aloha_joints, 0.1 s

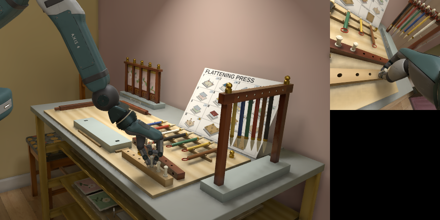R joints 0 41 115 -19 0, 626 15 56, 10 0 -99, 99 0 10, 0, tips 15 38 124, 16 56 126, 6 44 69. Torso joints 623. Base. Camera 654 -841 462, 1 96 -28, 100 1 5
[0.000, 0.714, 2.002, -0.325, 0.001, 0.00, 0.015, 0.038, 0.124, 0.016, 0.056, 0.126, 0.006, 0.044, 0.069, 0.623, 0.000, 0.000, 0.000]

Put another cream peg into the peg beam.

[-0.004, 0.648, 2.016, -0.273, 0.004, 0.00, 0.017, 0.051, 0.120, 0.018, 0.044, 0.121, 0.006, 0.044, 0.067, 0.623, 0.000, 0.000, 0.000]
